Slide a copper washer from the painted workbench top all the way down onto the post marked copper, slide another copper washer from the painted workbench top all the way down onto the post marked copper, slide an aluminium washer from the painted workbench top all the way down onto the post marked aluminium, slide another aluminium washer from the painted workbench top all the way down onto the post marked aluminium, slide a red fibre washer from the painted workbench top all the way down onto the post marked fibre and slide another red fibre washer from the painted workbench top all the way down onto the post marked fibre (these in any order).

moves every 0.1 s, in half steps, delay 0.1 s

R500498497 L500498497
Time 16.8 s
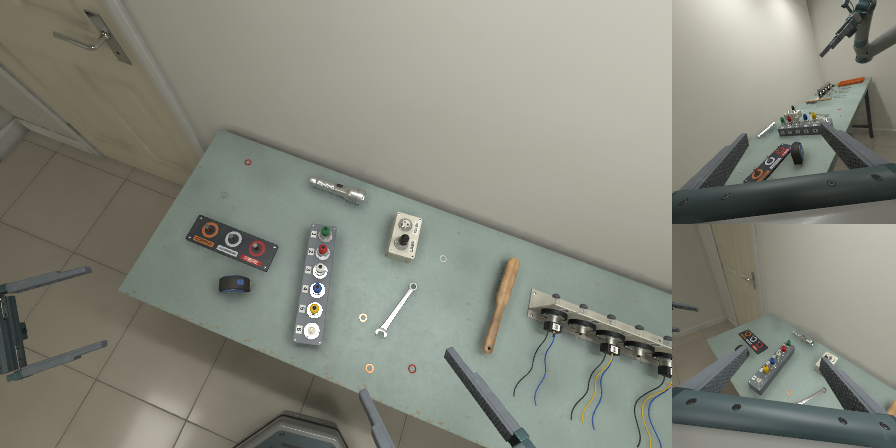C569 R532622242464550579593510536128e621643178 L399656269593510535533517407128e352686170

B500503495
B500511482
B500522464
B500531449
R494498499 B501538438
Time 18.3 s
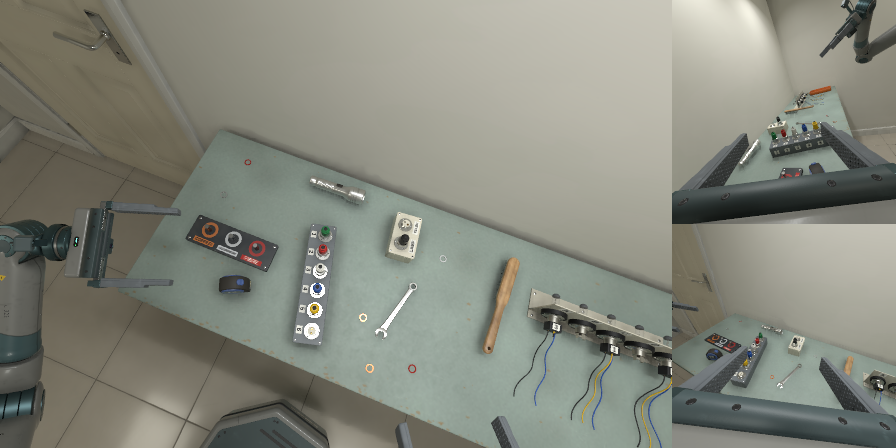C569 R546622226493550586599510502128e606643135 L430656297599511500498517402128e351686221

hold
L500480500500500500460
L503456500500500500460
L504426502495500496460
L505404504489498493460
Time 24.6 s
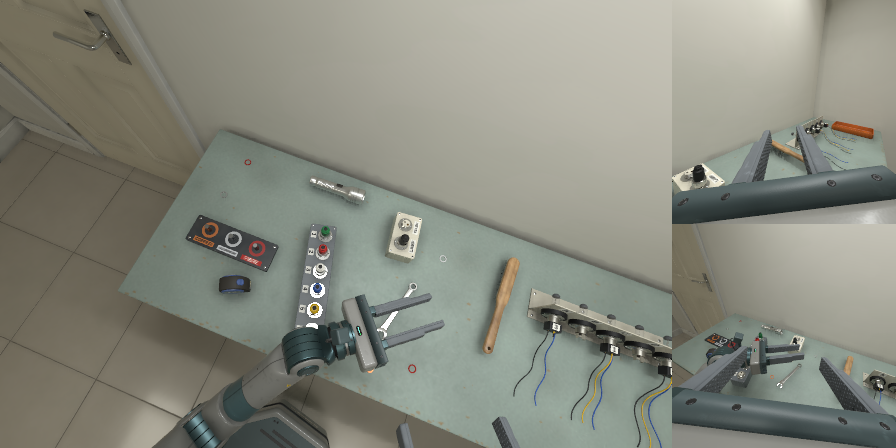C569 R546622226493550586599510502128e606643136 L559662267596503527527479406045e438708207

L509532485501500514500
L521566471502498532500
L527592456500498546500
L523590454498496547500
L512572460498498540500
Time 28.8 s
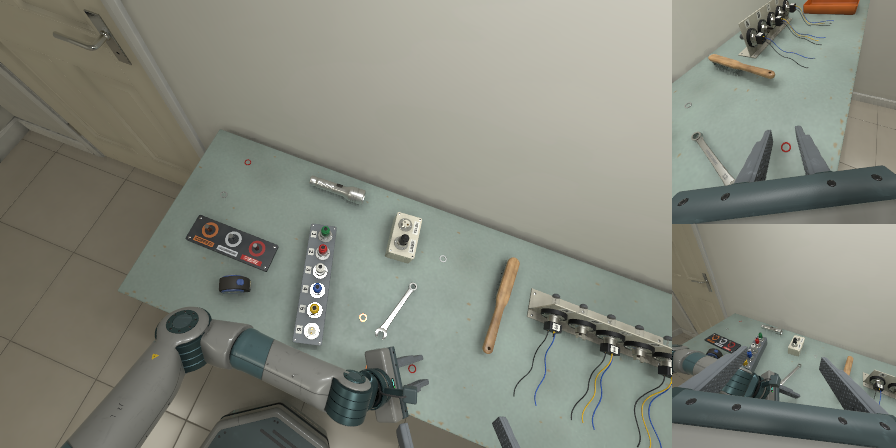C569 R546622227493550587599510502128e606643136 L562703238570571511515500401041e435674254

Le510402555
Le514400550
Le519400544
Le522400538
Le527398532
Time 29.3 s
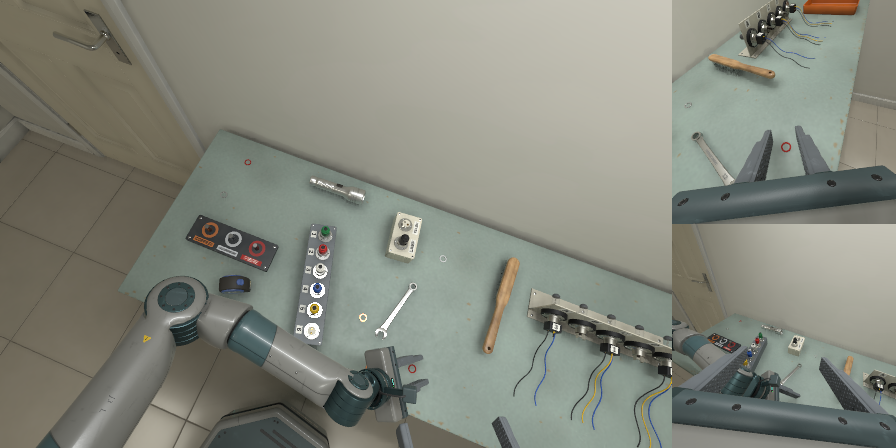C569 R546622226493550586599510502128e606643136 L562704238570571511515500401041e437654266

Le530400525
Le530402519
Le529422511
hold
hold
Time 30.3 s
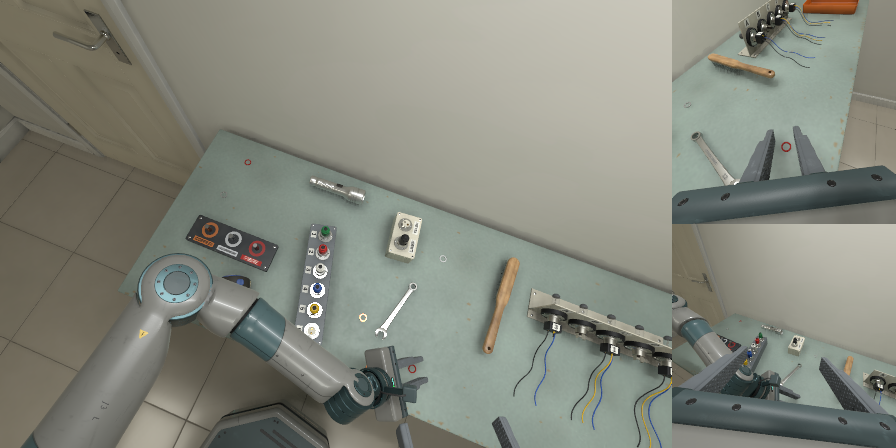C569 R546622226493550587599510502128e606643136 L561705238570571511515500401033e444632271

L494532499
L497524500
L499518498
L499510498e502504499
hold
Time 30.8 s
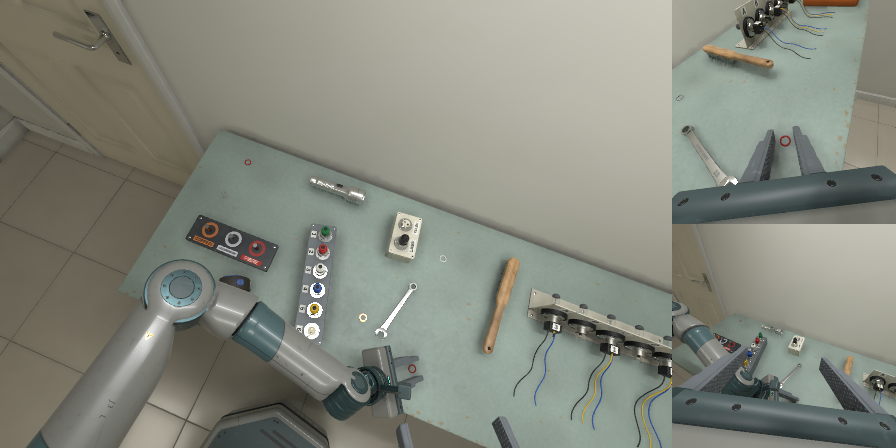C569 R546622226493550586599510502128e606643136 L561711238570571511515500401033e443638270

hold
hold
L497502500500500500485
hold
hold
hold
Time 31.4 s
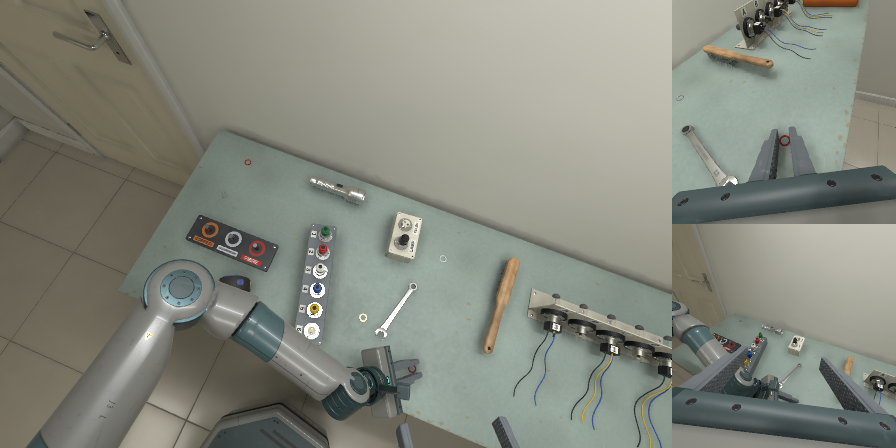C569 R546622226493550586599510502128e606643136 L561711238570570511515500401019e443637270

hold
hold
L494486502
L488468507
L472444519500496500500e476456518
L453428534500494500500
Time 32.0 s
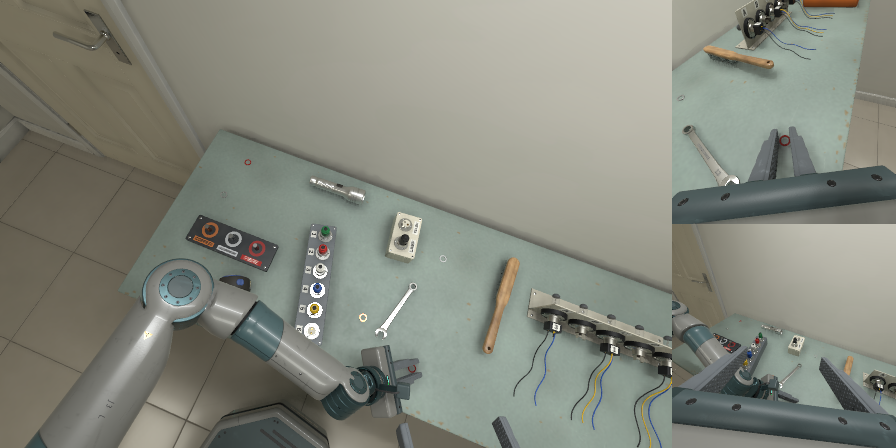C569 R546622227493550586599510502128e606643136 L560709239570571511515500401019e442636271

L437414546500490500500
L426410555500490500500e425428531
L420408560500488500500e415428528
L417410562500488500500e412426523
L414414565498486501500e404428519
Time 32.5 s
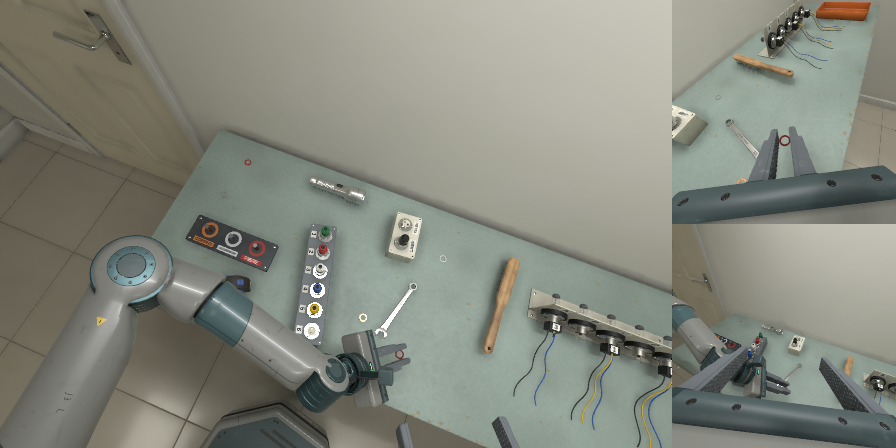C569 R546622227493550587599510502128e606643136 L548693248569570515521500402019e429623277

L412418566498486501500e401432513
L406428571500486500500e392444508
Re500502497 L401440575500486500500e389454500
L395460577500484500500e382466495
L392478579500484500500
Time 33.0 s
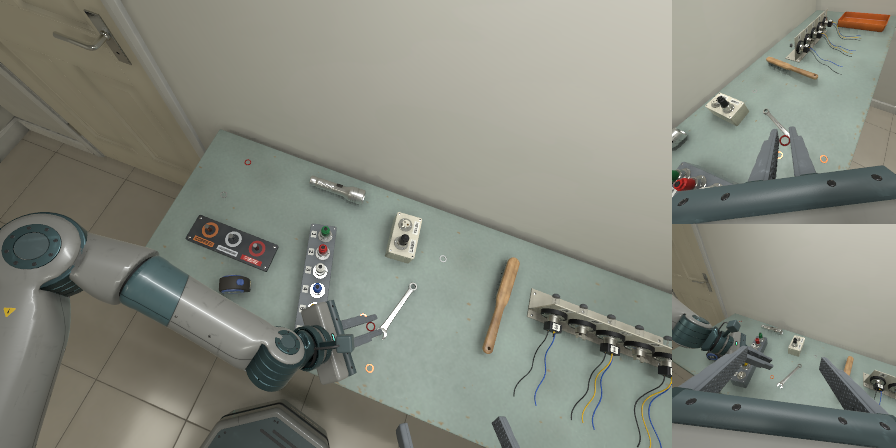C569 R546622227493550587599510502128e606643136 L529676263567570522531500405019e406610279

L390492580501484502500
L390498583501484502500e384496478
L390500583501484502500e391494474
L390504583500484500500e394498468
L390516580498482501500e403506466
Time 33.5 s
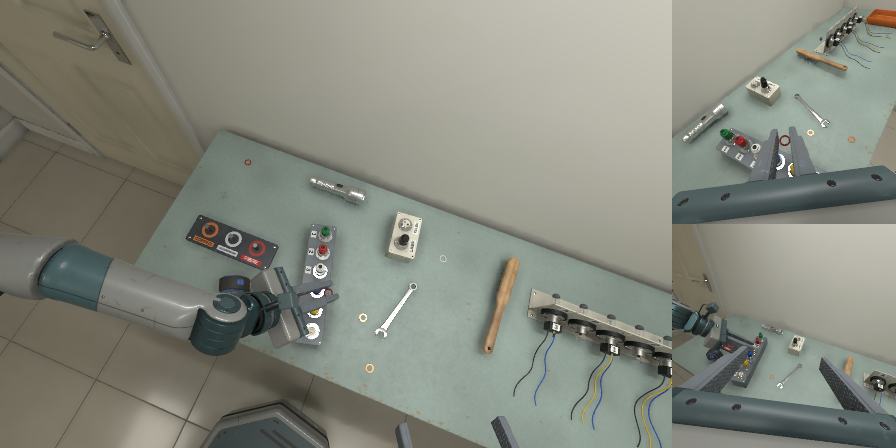C569 R546622227493550586599510502128e606643136 L506674281564571530542500409019e381607275

L395528579500482500500e410514466
L396540578500484500500e420518466
L399550576500484500500e427520465
L400558573501486502500e437520468
L404564569501486502500
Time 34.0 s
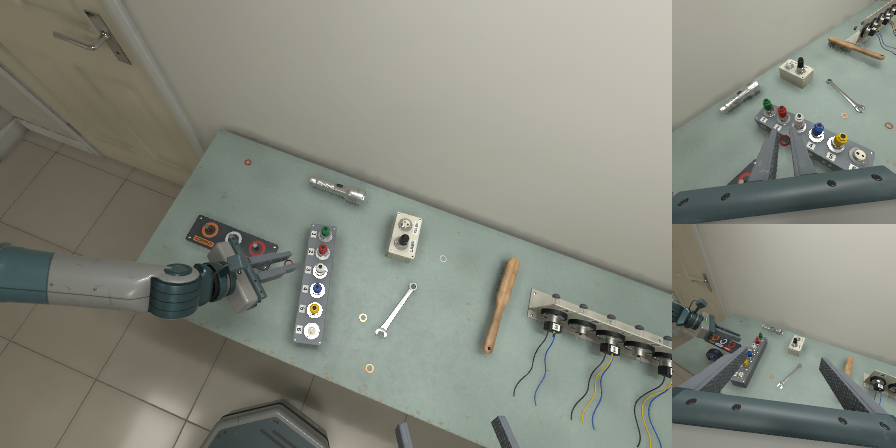C569 R546622227493550586599510502128e606643136 L483680298560571537553499415019e361610268

L411562564501486502500
L421560559500486500500
L436554545500490500500
L450548534500492500500
L470538521
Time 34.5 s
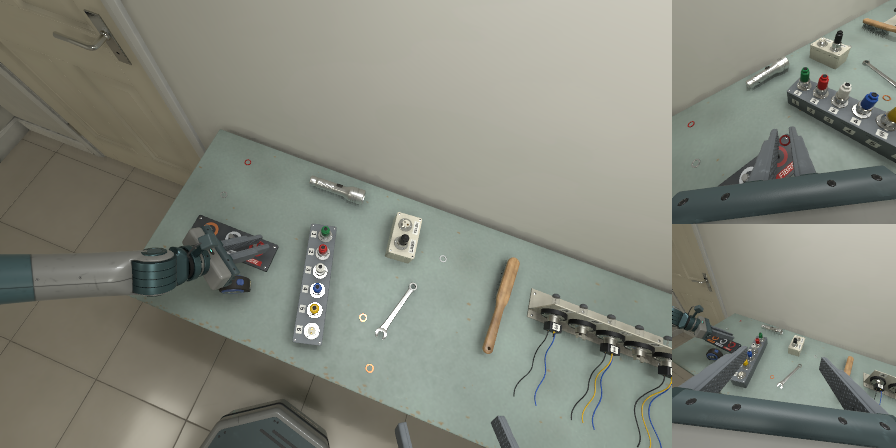C569 R546622227493550586599510502128e606643136 L465694312556571542561499421019e351615262

L485530509
L496518501
hold
hold
hold
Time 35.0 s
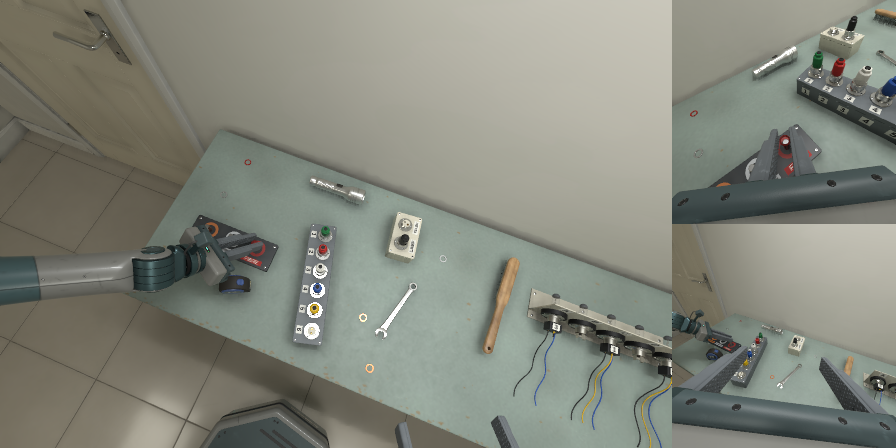C569 R546622227493550586599510502128e606643136 L461700314555571543562500422019e350617261

hold
hold
L503496498
hold
L503496498
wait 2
L499500496
L498502494
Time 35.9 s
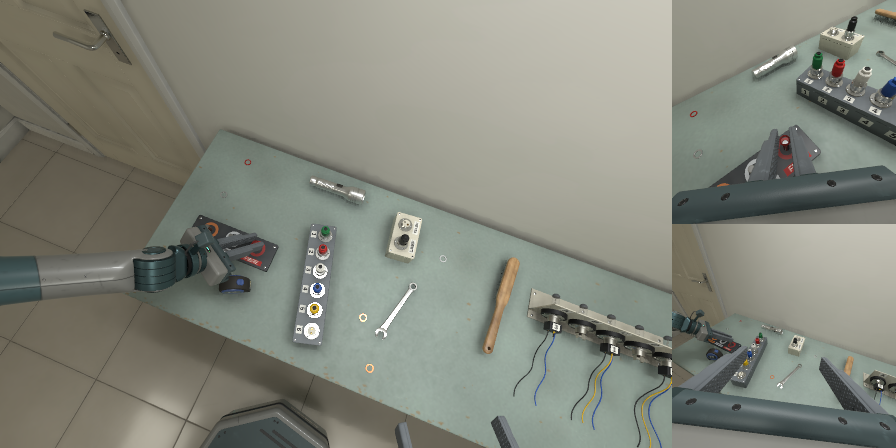C569 R546622227493550586599510502128e606643136 L462700314555571544562500422019e350617261

hold
hold
hold
L499500498
L498500497
hold
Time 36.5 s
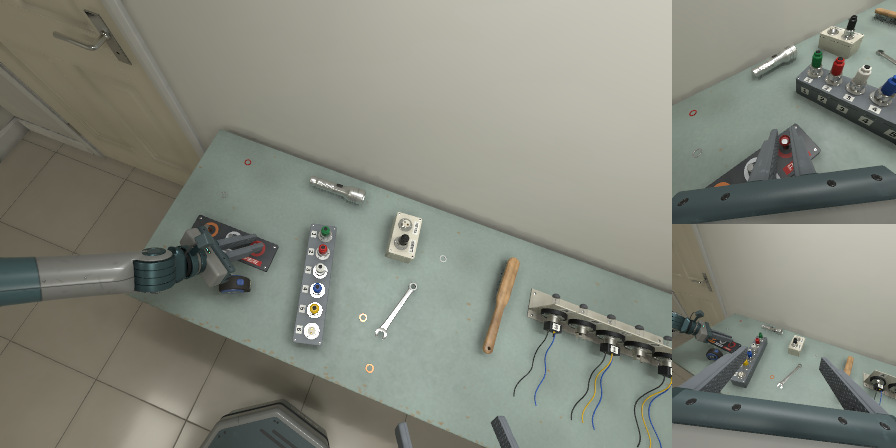C569 R546622227493550586599510502128e606643136 L461701314555571544562500422019e350618261

hold
hold
L499502498
L500506497e509500505
L500510497e509502505
L500512497e509504505
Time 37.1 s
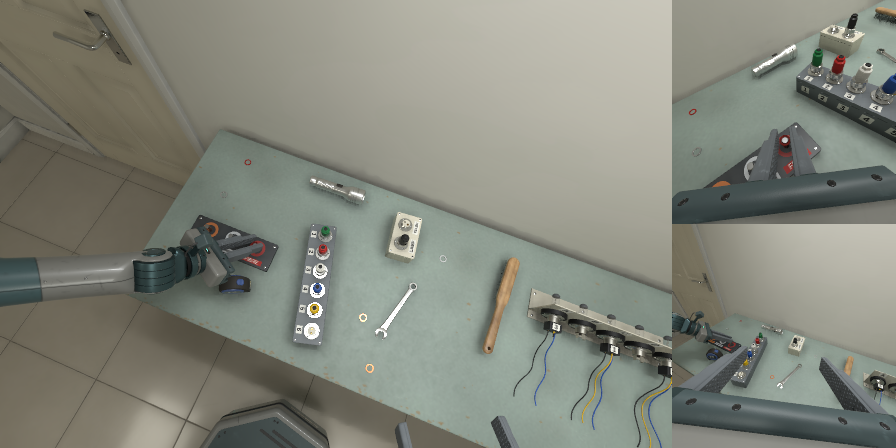C569 R546622227493550586599510502128e606643136 L461701314555571544562500422019e350618261

L499518498e509508505
L500522497e509510505
L500524497
L502524496
L502520499
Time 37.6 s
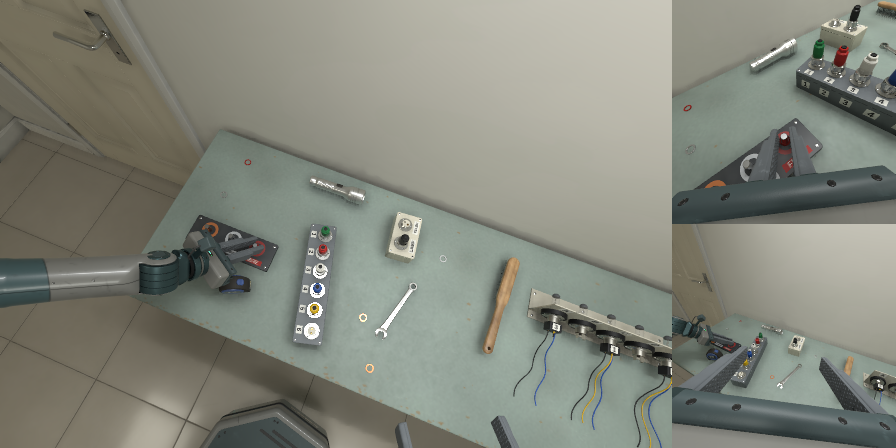C569 R546622227493550586599510502128e606643136 L461706314555571544562500422019e351619262

L502514499500500500513
hold
hold
hold
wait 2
L499482498
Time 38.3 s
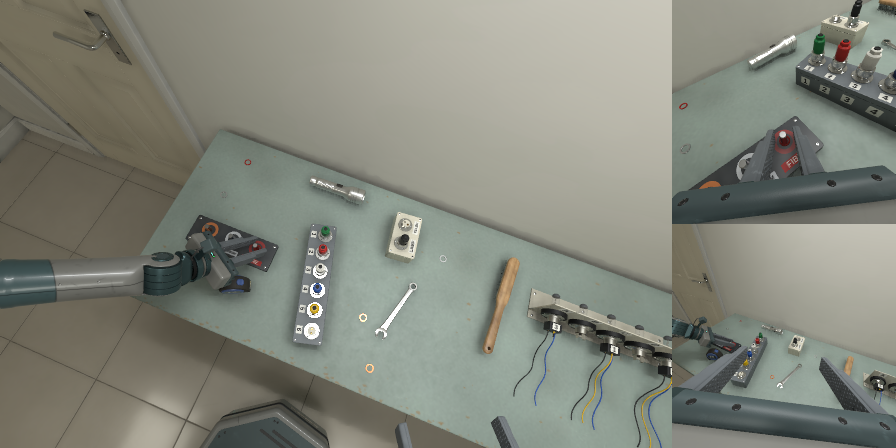C569 R546622227493550586599510502128e606643136 L461708314555571544562500422032e352621262

L502462496
L519434492
L540416486e514470512
L570408479500498500500e538466526
L590408473e562466538
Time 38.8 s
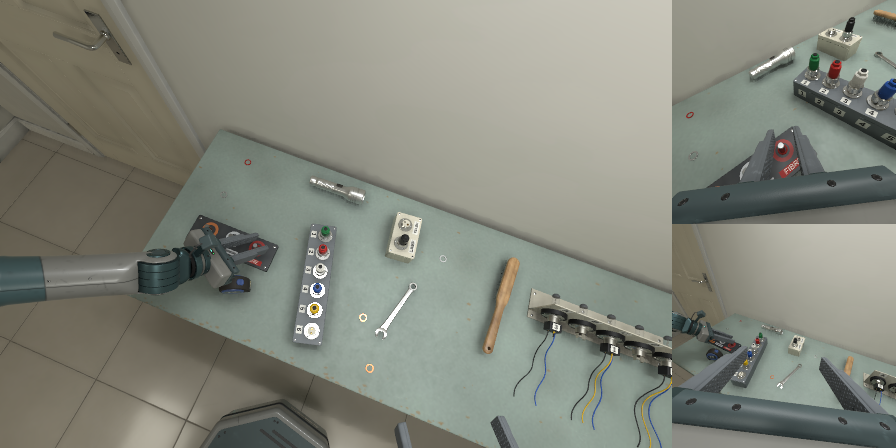C569 R545622227493550586599510502128e606643136 L465698313555571544562499422032e351618262

L608416472501496502500
L618424472
L624436477502496499500
L632446481e621484548
L636462486502498496500e630490543
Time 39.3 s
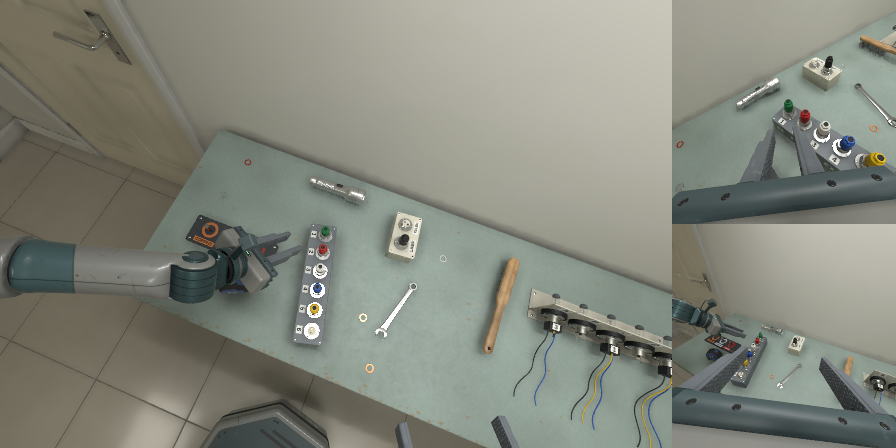C569 R546622227493550586599510502128e606643136 L488682308554571545564500423032e367612271

Re499504498 L640474488505498496500e638498537
L641490486505496496500e637510530
Re499504498 L641500482506496495500e641522522
L639508480505496494500e639530513
L637514477507496492500e638536504
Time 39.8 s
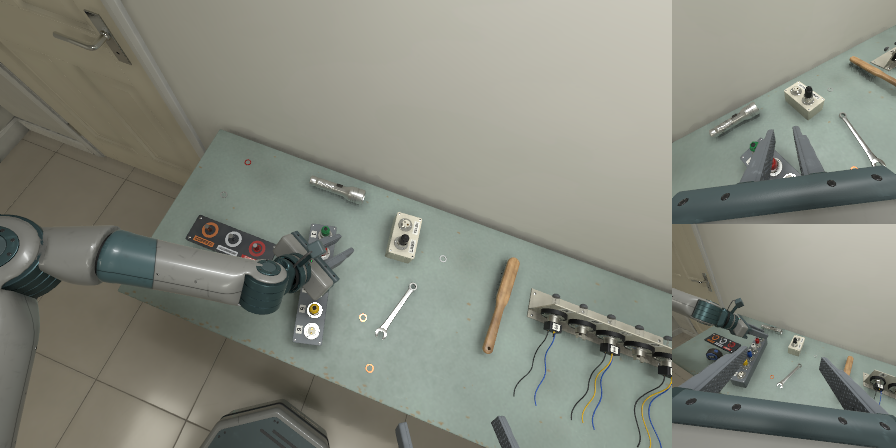C569 R546622227493550586599510502128e606643136 L518679306555569548566500425032e396612278

L636518476507494492500e639540496
L635524471507494492500e640542488
L634528474507494492500e641544479
L634532477508494494500
L633536485506494495500
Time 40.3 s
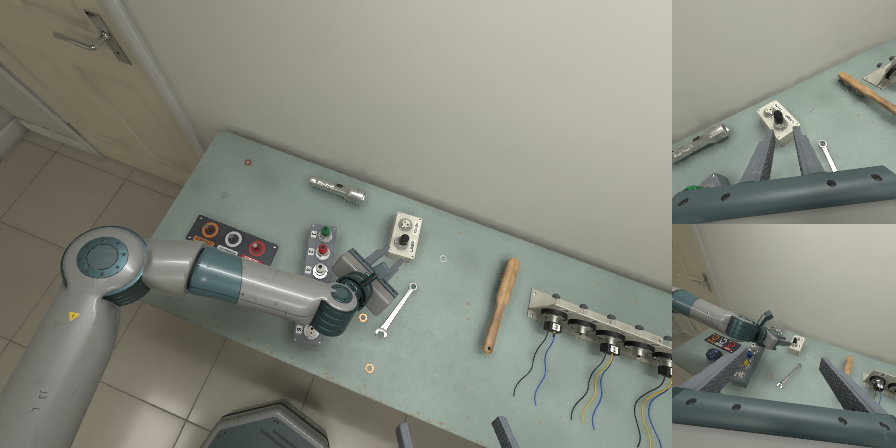C569 R546622227493550586599510502128e606643136 L548684301556564553569500428032e425619278

L631540492506494495500
L625548507e625550446
L619556519504498495500e620548439
L604560536e611548437
L589562542503500498500e602546433
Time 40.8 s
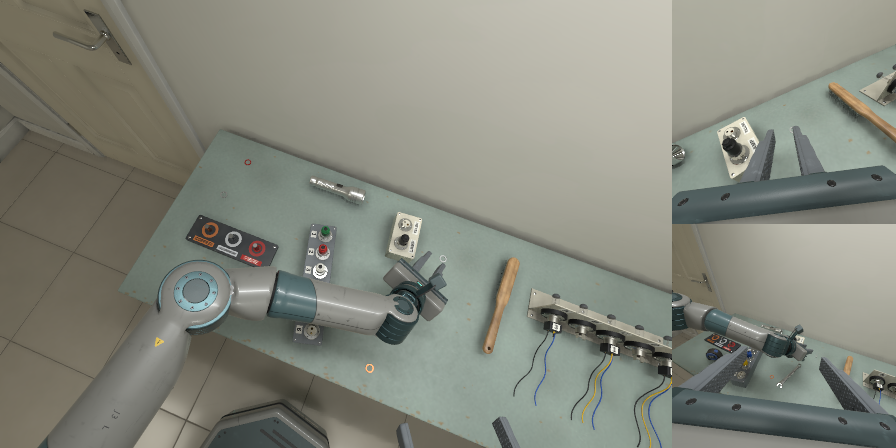C569 R546622226493550586599510502128e606643136 L576694301556561556571500430032e453629268

L566558542
L550550535
L527540522
L511530511
L499518506
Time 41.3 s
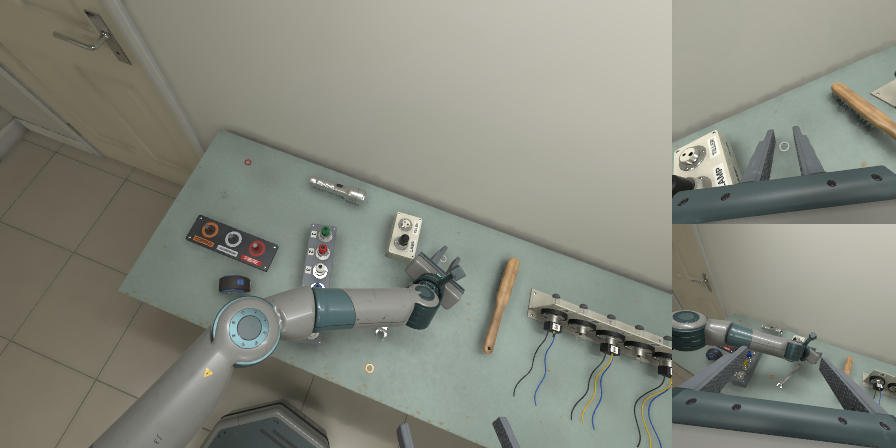C569 R546622226493550586599510502128e606643136 L589706308556560557571500430032e471637255

hold
hold
hold
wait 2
L493496501
hold
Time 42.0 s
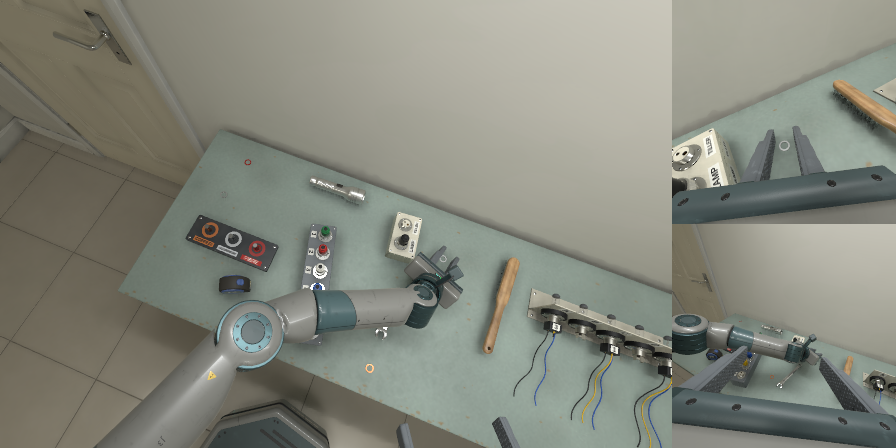C569 R546622226493550587599510502128e606643136 L589708309556560557571500430032e472639254

L493496501
hold
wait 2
L496508498
L493516498500500500494
L493520498
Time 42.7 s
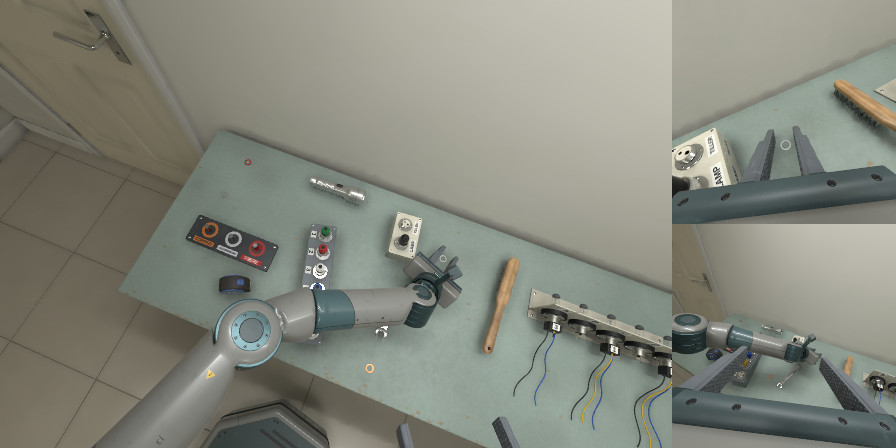C569 R546622226493550587599510502128e606643136 L588708309556560557571500430032e471639254

L493516498
hold
hold
hold
L498502497500500500491
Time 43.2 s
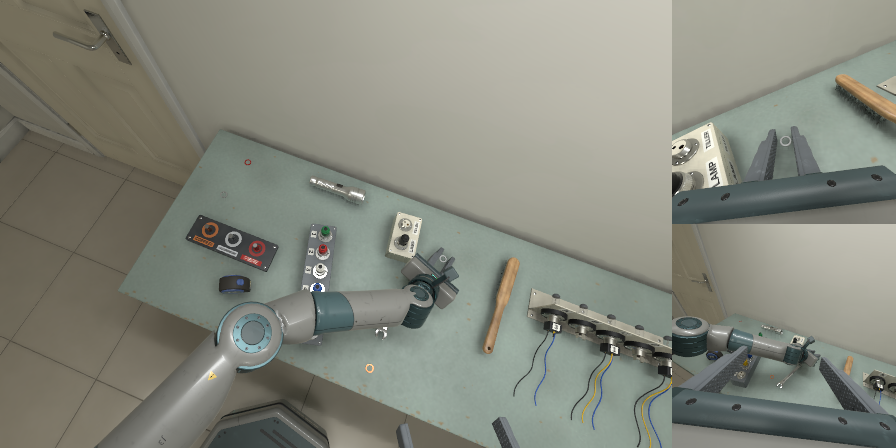C569 R546622226493550587599510502128e606643136 L588711309556560557571500430026e471641254

hold
hold
hold
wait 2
L490484497
L484466492
